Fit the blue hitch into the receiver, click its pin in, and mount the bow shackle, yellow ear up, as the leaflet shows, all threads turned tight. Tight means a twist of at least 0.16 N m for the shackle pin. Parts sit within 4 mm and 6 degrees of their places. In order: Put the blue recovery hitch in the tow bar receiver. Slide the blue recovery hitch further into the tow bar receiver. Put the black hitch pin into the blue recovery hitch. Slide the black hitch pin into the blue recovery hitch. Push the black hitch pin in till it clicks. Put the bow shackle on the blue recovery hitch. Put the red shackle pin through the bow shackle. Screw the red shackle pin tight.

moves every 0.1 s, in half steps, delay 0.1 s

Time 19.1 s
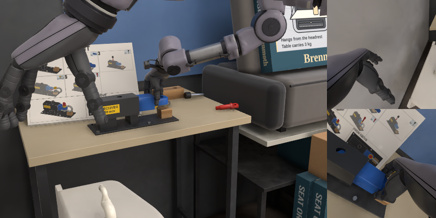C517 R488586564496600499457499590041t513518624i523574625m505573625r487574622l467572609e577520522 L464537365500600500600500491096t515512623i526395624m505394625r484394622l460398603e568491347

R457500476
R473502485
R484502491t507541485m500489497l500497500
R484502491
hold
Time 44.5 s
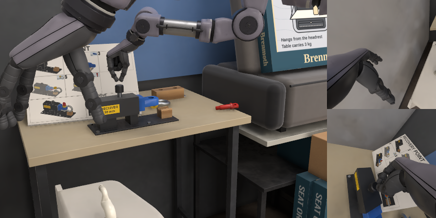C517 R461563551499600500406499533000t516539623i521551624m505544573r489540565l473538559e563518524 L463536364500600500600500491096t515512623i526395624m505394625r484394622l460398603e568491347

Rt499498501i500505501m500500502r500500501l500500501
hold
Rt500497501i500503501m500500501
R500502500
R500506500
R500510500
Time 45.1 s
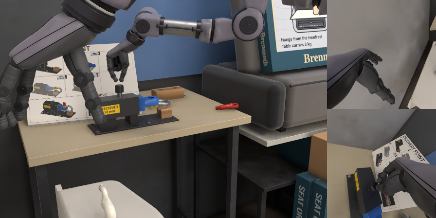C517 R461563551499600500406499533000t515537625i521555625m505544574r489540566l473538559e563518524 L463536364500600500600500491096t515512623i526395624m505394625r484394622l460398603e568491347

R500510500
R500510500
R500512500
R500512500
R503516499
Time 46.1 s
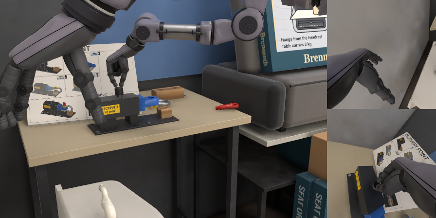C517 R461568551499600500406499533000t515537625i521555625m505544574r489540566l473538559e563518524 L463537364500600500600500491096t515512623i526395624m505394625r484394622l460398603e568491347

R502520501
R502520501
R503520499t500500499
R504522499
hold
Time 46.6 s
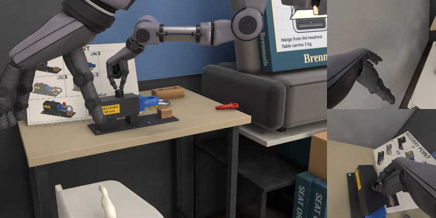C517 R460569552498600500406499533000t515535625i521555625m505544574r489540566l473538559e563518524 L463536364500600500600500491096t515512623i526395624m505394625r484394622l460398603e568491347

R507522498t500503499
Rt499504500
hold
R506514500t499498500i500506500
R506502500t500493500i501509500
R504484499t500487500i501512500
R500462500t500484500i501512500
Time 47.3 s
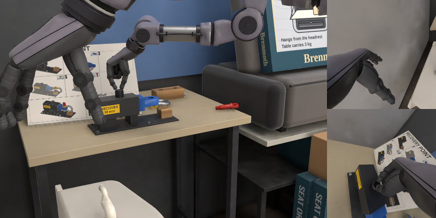C517 R461569551499600499406500533002t515535624i522560625m505544574r489540566l473538559e563518524 L463537364500600500600500491096t515512623i526395624m505394625r484394622l460398603e568491347

R498458499t500489500i501510500
R500470500
R500484500
R500492500
hold
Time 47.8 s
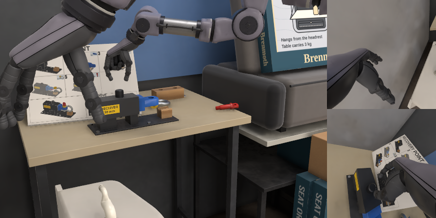C517 R461561551499600500406499533024t515519624i523573625m505544574r489540566l473538559e563518524 L463536364500600500600500491096t515512623i526395624m505394625r484394622l460398603e568491347

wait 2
Rt500499501i500502501m500500501
Rt500493501i501510502m500501511
Rt500482502i502519502m500514535
Rt500474499i503527499m500537547
Rt501476498i502520498m500558539
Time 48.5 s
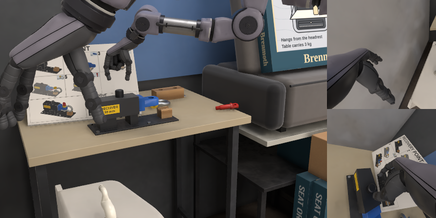C517 R461561551499600500406499533037t515512626i524583627m505544588r489540566l473538559e563518524 L463536364500600500600500491096t515512623i526395624m505394625r484394622l460398603e568491347

Ri501513497m500545518
Rm500528502
Rm500512499
Rt500499500
hold
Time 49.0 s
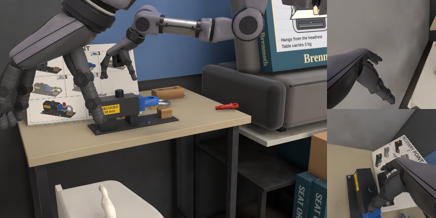C517 R461561551499600500406499533096t515489623i526605625m505603625r489540566l473538559e563518524 L463536364500600500600500491096t515512623i526395624m505394625r484394622l460398603e568491347

R507502504500506500500t500507501i500497501m500495500
R526508510500520500500t500511502i499494501m500491500
R545516522500534500500t500514501i499490501m500489500
R559526539500544500500t500511501i499490500m500489500
R563532555501550498500i499490500m500489500
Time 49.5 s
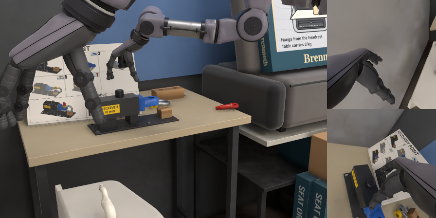C517 R468563555498600500413499550083t515499624i525597626m505596626r489540566l473538559e570519524 L463536364500600500600500491096t515512623i526395624m505394625r484394622l460398603e568491347

R563536568501548498500i499490500m500489500
R561540575501544498500t499500498i499489500m500489500
R557540580501540498500t499504499i499490500m500489500
R552540583500538500500t500508500i499490500m500489500
R547542586500534500500t500510500i499490500m500489500
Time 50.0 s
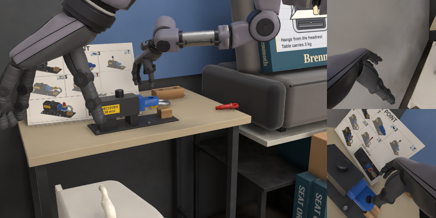C517 R485574574499600500442500581059t515506625i524581626m505579626r489540566l473538559e579519535 L463536364500600500600500491096t515512623i526395624m505394625r484394622l460398603e568491347

R544542587501532498500t500510500i499489500m500494500
R542540588501530498500t500510500i499494500m500494500
R539538583500526500500t500510500i500495500
R537534578502522501500t500502499i500496499m500497499
R530530566502520501500t501513497i499491498m500492497r500500499l500500499
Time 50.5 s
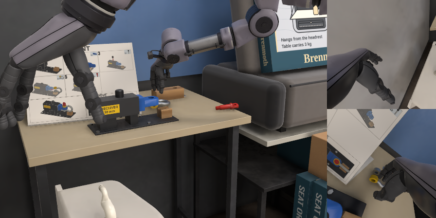C517 R497585597500600499466501594033t515521625i522569626m505569626r489540566l473538559e580516549 L463536364500600500600500491096t515512623i526395624m505394625r484394622l460398603e568491347

R518520543501514498500t500502500i500499500m500499500r500500501l500499500
R511512526501508498500t500502500i500501500m500499500r500500501
R507506513t500509498i500498499m500497499r500500499l500500499
R503502503t500501500i500502500m500502500r500499500l500501500
Rm500503501r500499500
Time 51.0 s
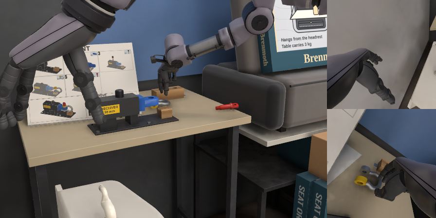C517 R501589606500600500475500597024t515526624i522566625m505565624r489540566l473537559e579515552 L463536364500600500600500491096t515512623i526395624m505394625r484394622l460398603e568491347

Rr500500501l500500501
Rt500497501
hold
R496506499
R490518499500502500500
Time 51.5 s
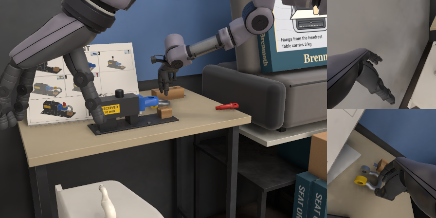C517 R501589606500600500475500597027t515526624i522568625m505568625r489540566l473538560e578515552 L463536364500600500600500491096t515512623i526395624m505394625r484394622l460398603e568491347

R485528500499504502500
R484538499
R488542498500502500500
R492540498
R498532499
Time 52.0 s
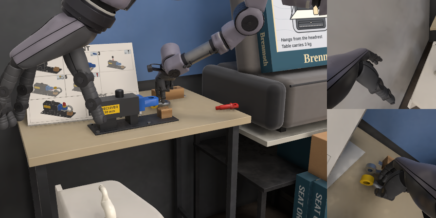C517 R497599606500600499477501597027t515525624i522568625m505568625r489540566l473538560e569515549 L463536364500600500600500491096t515512623i526395624m505394625r484394622l460398603e568491347

R502524501
R500512500
R498504499
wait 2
Rt500504500i500498500m500497500
Rt500506500i500496500m500495500
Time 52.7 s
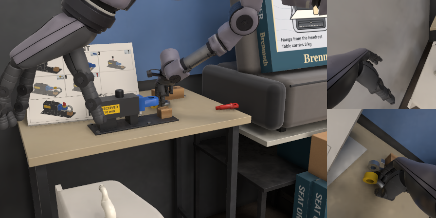C517 R497602606500600499477500597028t515525624i522568625m505568625r489540566l473538560e566515548 L463537364500600500600500491096t515512623i526395624m505394625r484394622l460398603e568491347

Rm500495500
Rt501506500i500496500m500495500
Rt501506500i500496500m500495500
Rt501506500i500496500m500495500
Rt501507499i500496500m500495500
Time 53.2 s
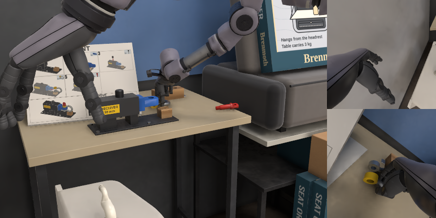C517 R497602606500600499477501597016t514530625i522562625m505560625r489540566l473538560e566515548 L463536364500600500600500491096t515512623i526395624m505394625r484394622l460398603e568491347

Rt500508499i500495500m500499500
Rt500503499i500497500
Rt501507498i500498499m500497498r500500499
Rt501512496i500496498m500494497r500500497l500500498
Rt502516495i500494497m500492496
Rt502515496r500500497l500500497
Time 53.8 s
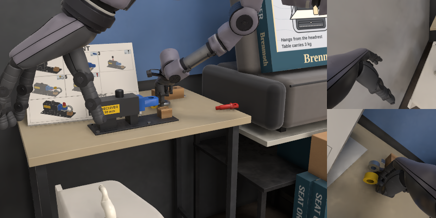C517 R497602606499600499477501597011t515533625i522559625m505559625r489540565l473538559e566515548 L463536364500600500600500491096t515512623i526395624m505394625r484394622l460398603e568491347

Rt502513496m500493497r500500497
Rl500500498
Rr500500497l500500498
hold
R504498501t501513496r500501497l500500498
R504490501
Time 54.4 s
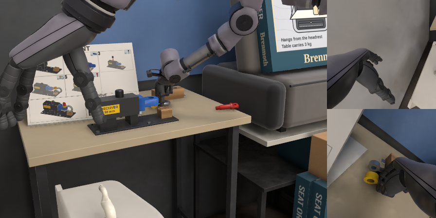C517 R497602606500600499477501597009t515534624i522559625m505558625r489540560l473538555e566515548 L463536364500600500600500491096t515512623i526395624m505394625r484394622l460398603e568491347

R501480503r500501497l500501498
R496468505
R496464507
R495462509t501509497i499494498m500494498r500501499l500501498
R492464512t501505498i499493498
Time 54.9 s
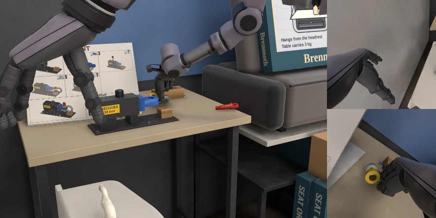C517 R497597607500600500477500597001t515540623i521559624m505555624r488541557l473539553e570515550 L463536364500600500600500491096t515512623i526395624m505394625r484394622l460398603e568491347

R488468517r500502499
R489474522i500494498l500501499
R487482521t501504499m500499500
R487490521t500505499
R487496521
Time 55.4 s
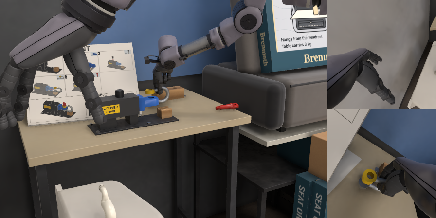C517 R494590612500600499477501597000t515541622i521556624m505552623r488543555l472540551e569513554 L463536364500600500600500491096t515512623i526395624m505394625r484394622l460398603e568491347

R490498518502500501500i500495498
Rt501506498i500494498
Rm500498499
hold
hold
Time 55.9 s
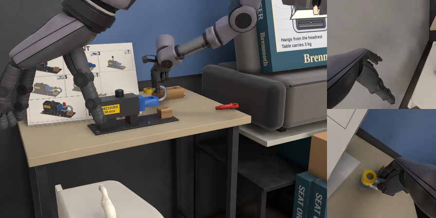C517 R493590614500600500477500597000t515541623i521556624m505552624r488543555l472540551e567513554 L463536364500600500600500491096t515512623i526395624m505394625r484394622l460398603e568491347

R500480500t502510496i499492497m500497498r500499501l500500501
R501462498t503522490i499486494m500491495
R505446489t505531483i498481491m500487492
R513444473499502502500m500487492
R525454447498502506500t505527485i499482491m500487492
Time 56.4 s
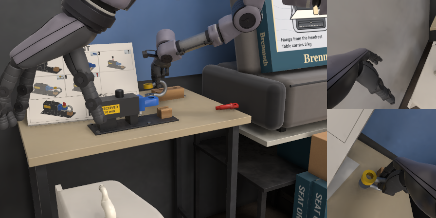C517 R494581612499600500478499597000t515546621i521554623m505550622r488542556l472540551e574513556 L463536364500600500600500491096t515512623i526395624m505394625r484394622l460398603e568491347

R534474425496502505500
R539488414496504505500i498481491l500500499
R537498413496504507500r500501499
R539508414498504508500t505529483i499483492m500489494
R539518416498502506500
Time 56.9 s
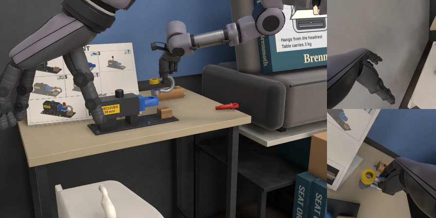C517 R503577591493600498481500598000t515546621i521553624m505548622r488543556l472540551e591516544 L463536364500600500600500491096t515512623i526395624m505394625r484394622l460398603e568491347

R532524424496502505500
R527522439498502506500t506530483m500488493
R519516458499502504500
R513512473t506530482m500487492
R504506487499500502500i499482491
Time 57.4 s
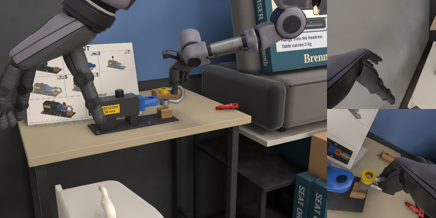C517 R510583574489599497483501598000t515546622i521554624m505549622r488543555l472540551e598517530 L463536364500600500600500491096t515512623i526395624m505394625r484394622l460398603e568491347

R502500494499500502500
R500498500
Ri499482492
hold
hold
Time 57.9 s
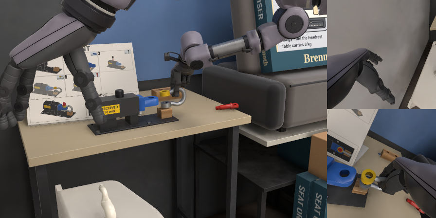C517 R510584573488599497483501598000t515546621i521554624m505549622r488543555l472540551e598517530 L463536364500600500600500491096t515512623i526395624m505394625r484394622l460398603e568491347

R495496496501498503500
R490496493505494506500
R488498490505494506500
R488498492503496505500
R485496493
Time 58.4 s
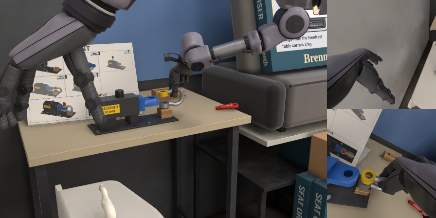C517 R509584572486599499480498598000t515546621i521554624m505549622r488543555l472540551e598518528 L463536364500600500600500491096t515512623i526395624m505394625r484394622l460398603e568491347

R483496493
hold
hold
hold
hold
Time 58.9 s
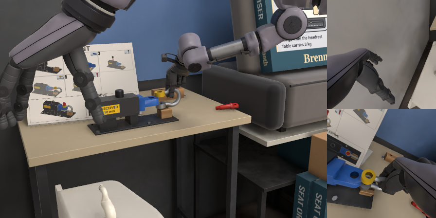C517 R506584570485599499479498598000t515546621i521554624m505549622r488543555l472540551e596518527 L463536364500600500600500491096t515512623i526395624m505394625r484394622l460398603e568491347

R485496495
R472496489
R465496483
R469498484t505530482
R478500491
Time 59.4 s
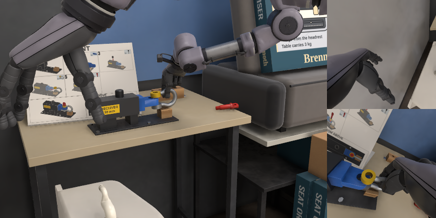C517 R501583568484599499479498598000t515546621i521554624m505549622r488543555l472540551e591519525 L463536364500600500600500491096t515512623i526395624m505394625r484394622l460398603e568491347

R487506494t504524487i499486494m500490494
R494506498t501508496i500495498m500496498
Rt500499500i500501500m500501500
hold
Ri500501500m500501500
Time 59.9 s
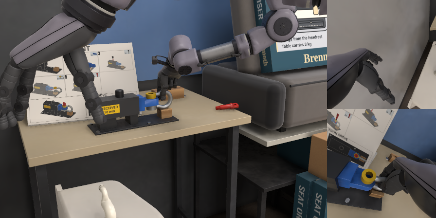C517 R498585567484599499479498598000t515544622i521555624m505550623r488543555l472540551e588519523 L463536364500600500600500491096t515512623i526395624m505394625r484394622l460398603e568491347

Rt500500499i500501500
R500498500t500498500i500503500m500502500
R500484500t500492501i501507501m500508501r500499503l500499502
R500466500t500487502i501511501m500513502r500499505l500499504
R500452500t500483502i501513501m500516502r500499505l500499505
R500442500t501484501i501510500m500513500r500499505l500499505
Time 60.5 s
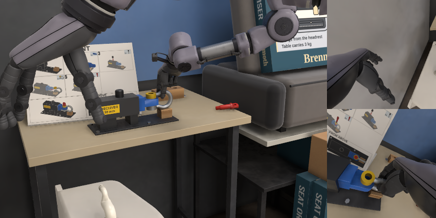C517 R498580567484599499479498598015t515533624i522564625m505562625r488542559l472539553e589519523 L463536364500600500600500491096t515512623i526395624m505394625r484394622l460398603e568491347

R500456500t500491501i500504500m500508500r500499505l500499504
R500472500t500497500i500499500m500502500r500499504l500499504
R500486500t500502500r500499503
Rm500498500r500499502
R500498500
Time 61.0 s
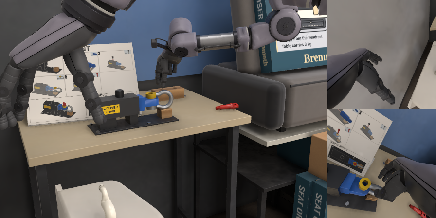C517 R498571567484599499479498598031t515523624i522569626m505570625r489541565l473538559e590519523 L463536364500600500600500491096t515512623i526395624m505394625r484394622l460398603e568491347

hold
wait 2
Rt500499500i500502500m500499500
Rt499491502i501511502m500492496
Rt499478502i502523502m500481479
Rt500470500i503527500m500475460
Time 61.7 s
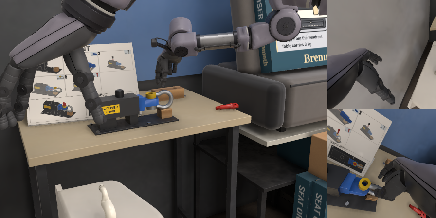C517 R498571567484599499479498598035t515520625i523576627m505565623r489540566l473538559e590519523 L463536364500600500600500491096t515512623i526395624m505394625r484394622l460398603e568491347

Rt501472497i503525497m500483458
Rm500495474
Rm500499490
Rt500497499m500500495
hold
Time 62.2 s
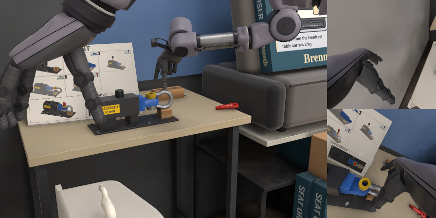C517 R498571567484599499479498598071t515489623i526605625m505544578r489540566l473538559e590519523 L463536364500600500600500491096t515512623i526395624m505394625r484394622l460398603e568491347

R510502503501502496500t500503501i500497501
R526508510499504491500t500507501i500493501
R546514520498506485500t500510501i499490501
R568518531497508476500t500511500i499490500
R581522537494510471500t499510500i499490500
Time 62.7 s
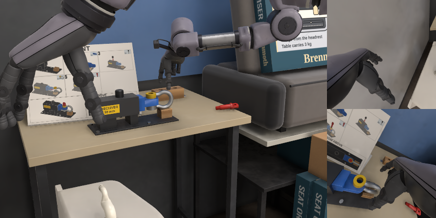C517 R503572569490600499482499598061t515495624i525598626m505544575r489540566l473538559e592519525 L463536364500600500600500491096t515512623i526395624m505394625r484394622l460398603e568491347

R588526540495510469500t499511500i499490500
R594528542494510467500t500511500i499489500
R594528542494512465500t500512500i499489500
R591526543494512467500t500511500i499489500
R590528542491512468500t500500501i500499500
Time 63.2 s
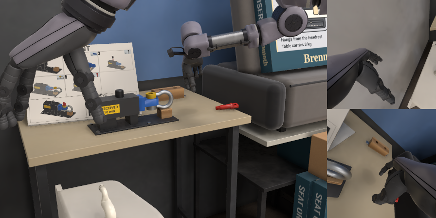C517 R529579579519598493493509599037t515511624i524582626m505544575r489540566l473538559e600516538 L463536364500600500600500491096t515512623i526395624m505394625r484394622l460398603e568491347

R593528543492512466500t500509499i499490498m500500498r500500499l500500499
R593528543491510468500t500497500i500498500m500500499r500499500l500499500
R588526540490510470500t500502500i499495500r500500501
R579524537490510472500t500502500m500500501r500500501l500500501
R560518529492508479500t501511498i499491498m500499500r500500499l500500499
